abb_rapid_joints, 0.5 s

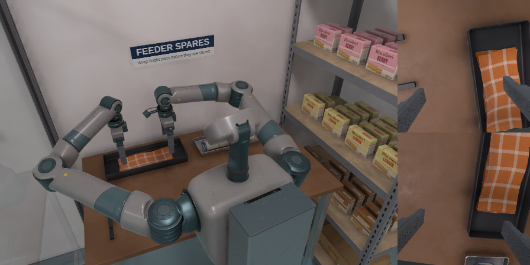R joints 104 10 -87 90 -83 95 -1, 602 44 197, 12 -2 -99, 98 -13 12, 128. L joints 99 45 -80 101 94 -100 -41, 628 261 198, 12 -1 -99, 98 -12 12, 128. Torso joints 655. Base. Camera -505 372 1024, 75 -33 -57, -43 -90 -4
T_ROB_R: MoveAbsJ [104.1,9.7,-86.6,90.3,-83.3,95.3,-1.4], vmax, fine, tool0;
T_ROB_R: g_MoveTo 127.8;
T_ROB_L: MoveAbsJ [99.1,45.0,-80.0,101.0,93.8,-100.3,-40.5], vmax, fine, tool0;
T_ROB_L: g_MoveTo 128.0;
Set_torso [654.7];
Set_base [0.0,0.0,0.0];

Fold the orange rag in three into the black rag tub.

Stop;
